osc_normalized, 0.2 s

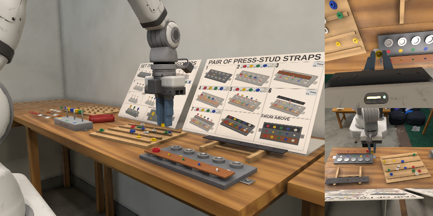R 503 114 84, 0 1 -100, 6 -100 -1, 18. Camera 65 -409 212, 63 77 -13, 77 -64 -2

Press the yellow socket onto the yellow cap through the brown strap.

[-0.157, -0.216, -0.014, 0.000, 0.000, 0.000, 1.00]
